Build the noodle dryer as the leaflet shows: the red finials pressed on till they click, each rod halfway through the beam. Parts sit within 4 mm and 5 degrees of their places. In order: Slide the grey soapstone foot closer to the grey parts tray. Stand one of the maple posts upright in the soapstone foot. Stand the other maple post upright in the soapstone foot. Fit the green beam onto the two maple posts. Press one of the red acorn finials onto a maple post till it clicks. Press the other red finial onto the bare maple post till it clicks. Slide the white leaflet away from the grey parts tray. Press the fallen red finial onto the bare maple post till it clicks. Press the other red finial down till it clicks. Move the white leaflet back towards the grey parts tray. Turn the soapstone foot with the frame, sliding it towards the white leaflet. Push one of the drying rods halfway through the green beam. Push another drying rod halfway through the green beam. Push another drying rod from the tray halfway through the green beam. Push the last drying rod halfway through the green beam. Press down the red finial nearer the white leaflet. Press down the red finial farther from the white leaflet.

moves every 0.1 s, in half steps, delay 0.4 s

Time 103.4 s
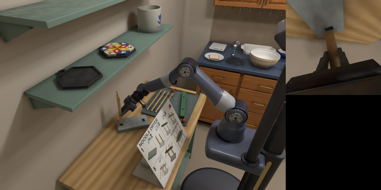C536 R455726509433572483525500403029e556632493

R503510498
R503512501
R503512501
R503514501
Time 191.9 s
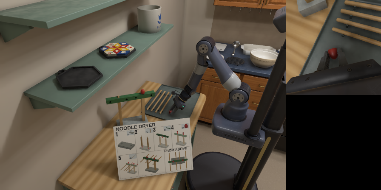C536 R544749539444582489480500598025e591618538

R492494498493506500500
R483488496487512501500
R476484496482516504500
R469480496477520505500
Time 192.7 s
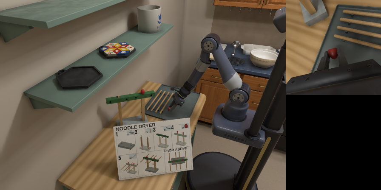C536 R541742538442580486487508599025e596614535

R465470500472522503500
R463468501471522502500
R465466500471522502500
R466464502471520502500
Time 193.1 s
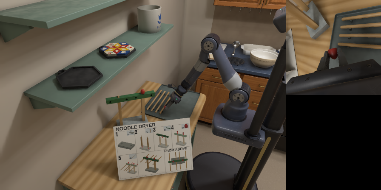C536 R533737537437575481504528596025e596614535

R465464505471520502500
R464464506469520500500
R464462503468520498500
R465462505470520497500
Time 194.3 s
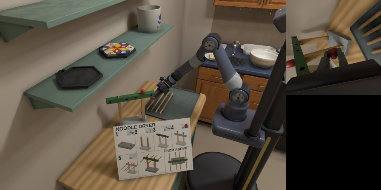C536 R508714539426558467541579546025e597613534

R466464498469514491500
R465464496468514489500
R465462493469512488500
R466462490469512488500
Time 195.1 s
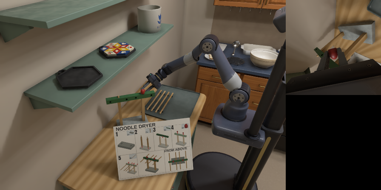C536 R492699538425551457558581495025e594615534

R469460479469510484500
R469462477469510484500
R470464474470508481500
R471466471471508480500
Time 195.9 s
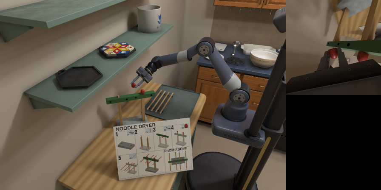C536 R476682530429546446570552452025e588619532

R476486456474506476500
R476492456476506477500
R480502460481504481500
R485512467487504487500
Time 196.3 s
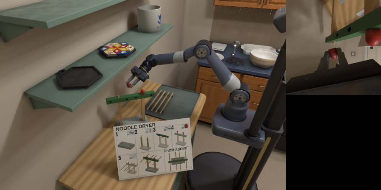C536 R469677521434546440574525438025e582623530

R490518476493502493500
R493518485496502498500
R498512497
hold
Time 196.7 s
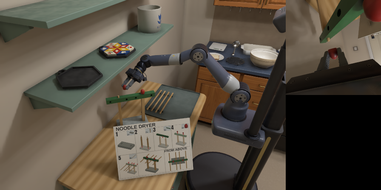C536 R464676513439546436574505433025e578627528

R503498501
hold
hold
hold
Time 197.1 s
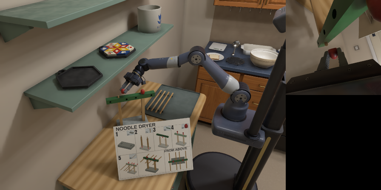C536 R462680510440546435573499432025e576629527

hold
hold
R504496502
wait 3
R493500497
R485502495
R477504493502498499500
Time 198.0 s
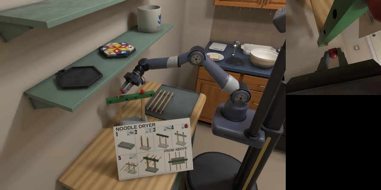C536 R462680510440546435573499432025e576629527

R475504494
R477504493
R482502494
R490502499
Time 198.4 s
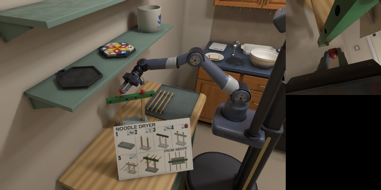C536 R458681509440546435574500432025e573633527

R498498501
hold
hold
hold
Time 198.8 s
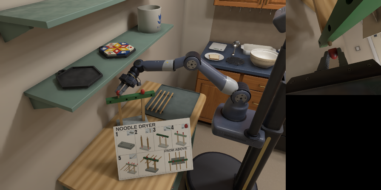C536 R454682507441547435574500433025e570638526

R501502502
R501506502501500502500
R501508502
R503506501
R503510501
R503512501
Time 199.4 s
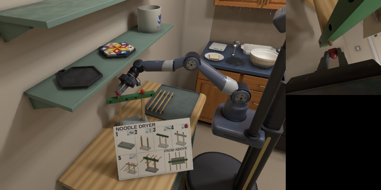C536 R454682507440547435574500433025e570638526

R503516501
R503516501
R503512501
R503510501
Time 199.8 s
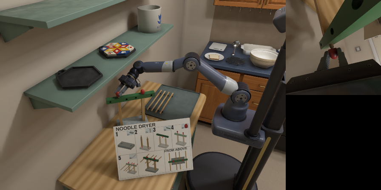C536 R453684508440547435574501433025e569639526

R503510501
hold
R503504501
R503498501
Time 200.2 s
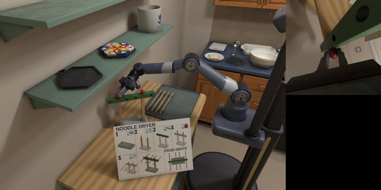C536 R453687507440546435574501433025e569640526

R503492501
R504486500
hold
hold
R503494501
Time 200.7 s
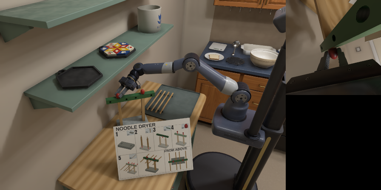C536 R453687508440546435574501432025e569640527

hold
hold
R503506501
R503512501500500500520
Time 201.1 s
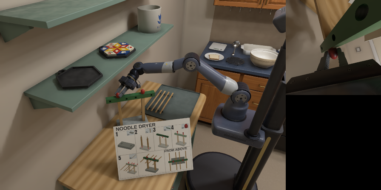C536 R453686507440547435574501433025e569639526

R503510501
hold
hold
R504496502
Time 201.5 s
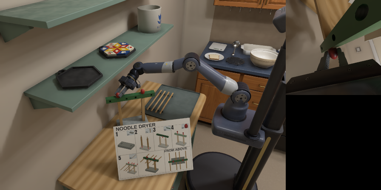C536 R453686507440547435574501433025e569639526

R505482504
R509466506
R515452509
R522448512500502500500
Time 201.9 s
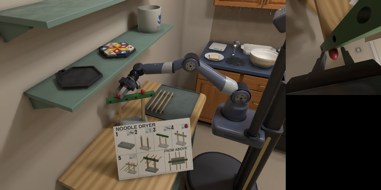C536 R453688507440547435574501433045e569640526

R540456515
R560468517500502500500
R578480520500504500500
R586490522500504500500
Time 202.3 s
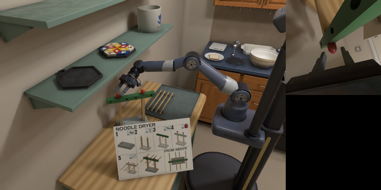C536 R455682509440547435574501432045e570637527

R591494522500504500500
R587498519499504498500
R579504517499504498500
R572508517
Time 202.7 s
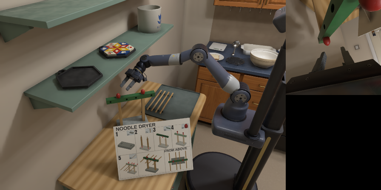C536 R469675513438547437572501430045e584620527

R558508514500502500500
R541508510
R522504505
R510502501
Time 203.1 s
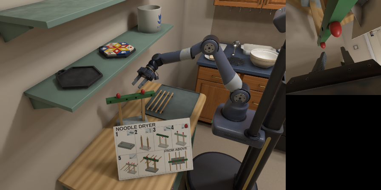C536 R486675517436546439569500428045e596610526

hold
hold
hold
R498512497
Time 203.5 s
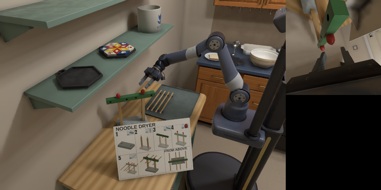C536 R494677519436546439569500427045e600608526

R493526493
R492534491
R496534493
R501530497
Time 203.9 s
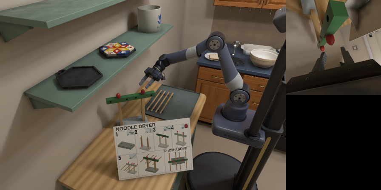C536 R494677519436547439569500427045e600608526

R502524499
R503512501
hold
hold
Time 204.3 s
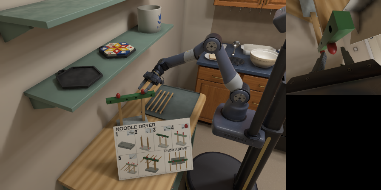C536 R492684517436547439569500427045e596611527

R503498501500500500470
hold
hold
hold
hold
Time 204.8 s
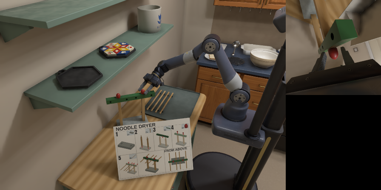C536 R492687517436547439569500427045e595612528

hold
hold
R502502499
R502504499
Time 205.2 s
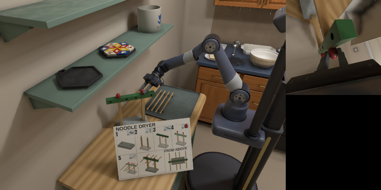C536 R492687517436547439569500427026e595612528

R503508501
R503510501
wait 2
R502504499
R502496499
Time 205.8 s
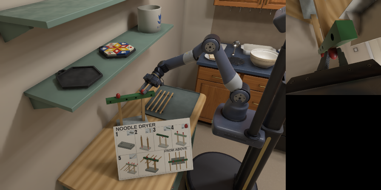C536 R492687517436546439569500427025e594612528

R502490499
R503486501
R503488501
hold
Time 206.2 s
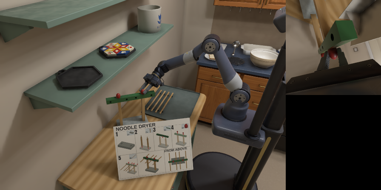C536 R492687517436546439569500427025e594612528

hold
hold
R504504502
R504512502501500502520
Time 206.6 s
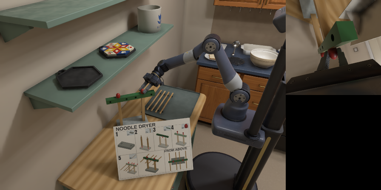C536 R492686517436547439569500427025e595612527

hold
R504502500
hold
R503498501
R504482502
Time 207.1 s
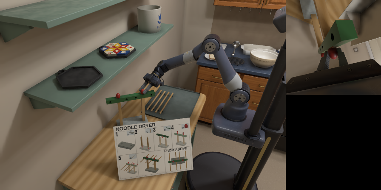C536 R492687517436547439569501427030e594612528

R508462505
R512448504501498502500
R513444502504496502500
R510456489511492507500
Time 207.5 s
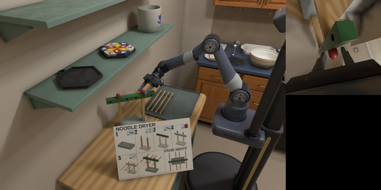C536 R492688517436547439569501427045e594612528

R506472475516486511500
R504484465521482515500
R505490462527480517500
R505492459527480517500
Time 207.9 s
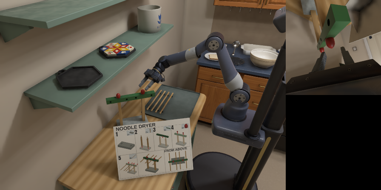C536 R494677518436547439570504429045e600608525

R504494457524478516481
R506496456524478516500
R506496456525478518500
R506496456525478518500
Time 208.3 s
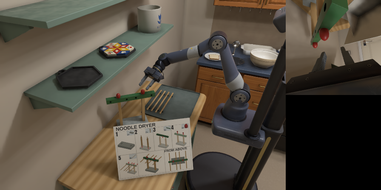C536 R494674510439551439578524441045e602606521

R506496456524478516500
R507496458522478517500
R508496460523478519500
R508496460523478519500
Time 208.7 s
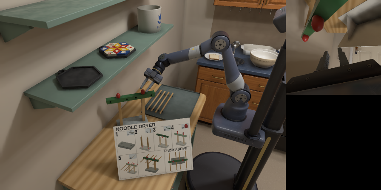C536 R495673500442555439582543461026e603605517

R508496463523478519500
R507498465523478519500
R507498465523478519500
R506498468523478519500
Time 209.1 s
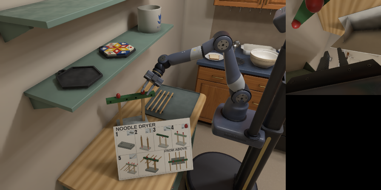C536 R496672491445558440579559484026e605603513

R506500471523478519500
R506500471523478519500
R506502471523478519500
R506504471523478519500
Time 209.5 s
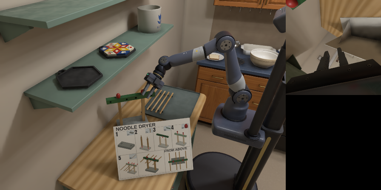C536 R497672484446561442572569505026e606603511

R506504471522478517500
R507506470522478517500
R507508470522476517500
R507510470522476517500
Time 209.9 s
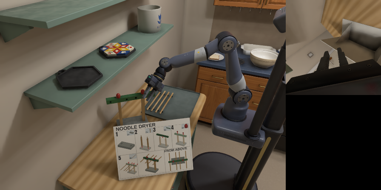C536 R498673476447564444557575533026e607602507

R507510470522476517500
R507510470522476517500
R508512471522476517500
R508512471522476517500
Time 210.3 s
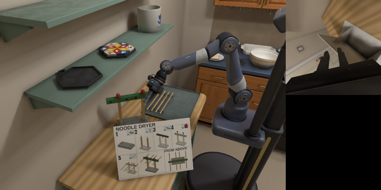C536 R498674470448566446542575552026e607602505

R508510471520476518500
R507508472520476518500
R507510472520476518500
R507514472518478515500
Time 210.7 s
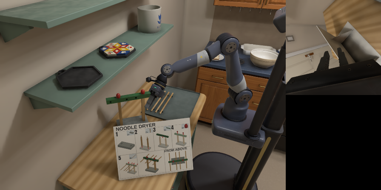C536 R500677463449569448521568570026e606603503

R507520472515482512500
R504524476510490508500
R504522483505496504500
R505512492
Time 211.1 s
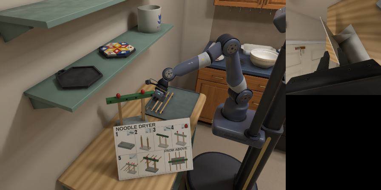C536 R501680457449570450499557582026e606603500

R503502498
hold
hold
R502510496
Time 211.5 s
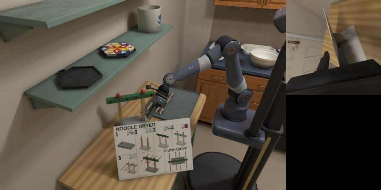C536 R501685451449571452488549586026e604604497

R502522492498498501500
R503530486
R504534483
R504534483
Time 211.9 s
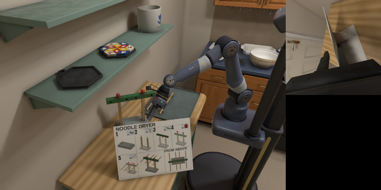C536 R501686450449571452488549586026e604604497

R505530485
R505524485
R504518488
R502510496
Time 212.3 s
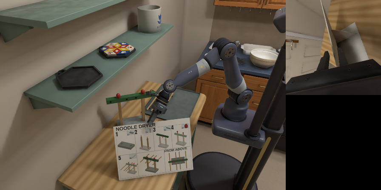C536 R501693447449571451487550586026e601606495

R503502501
hold
R501498502500500500474
R501498502
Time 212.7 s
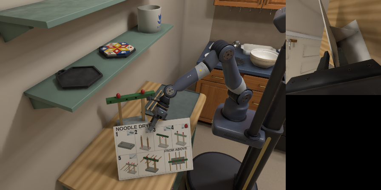C536 R502698444449571451487550586026e598608493

hold
hold
hold
hold
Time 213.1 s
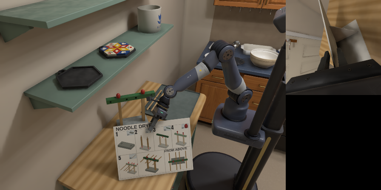C536 R502698444449571451487550586019e598608493

hold
R503494501
R503490501
R503484501
R501482502498500501500
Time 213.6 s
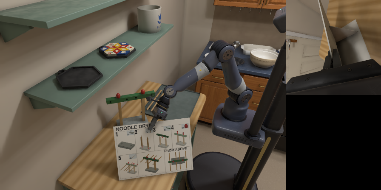C536 R502698444449571451487550586003e598608493

hold
R503494501
R503496501
hold
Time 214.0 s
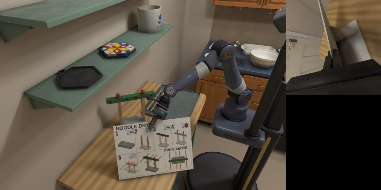C536 R502697444449571451487550586003e599608493

hold
R504492502497498499500
R506490501497494499500
R506490501498486501500
R507494500498482501500
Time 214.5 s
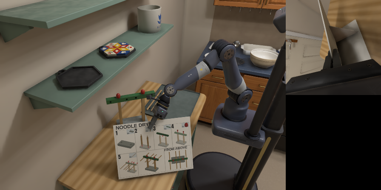C536 R502696444449571451487550586003e599607493

R510496501498476501500
R513496499500472500500
R512496500500468500500
R513496499498468501500
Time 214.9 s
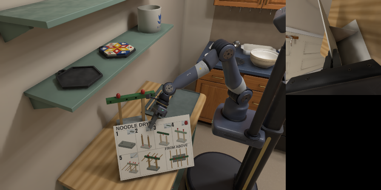C536 R503695444454570446479550584003e599608494

R513496502497468499500
R514496503497468499500
R514498503498468501500
R513496502498468501500
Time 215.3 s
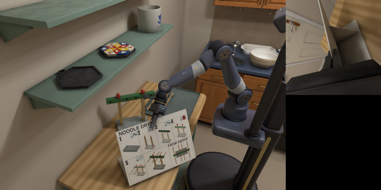C536 R505695443468571437459550577003e595610496

R514496501500468500500
R514496501498468501500
R514496503497468499500
R512496504499470498500
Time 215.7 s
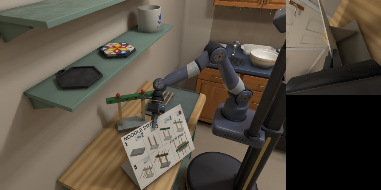C536 R508695444486571431442550564003e590613497

R512498504500474500500
R511496503498480501500
R508496502497486499500
R506498501499492498500
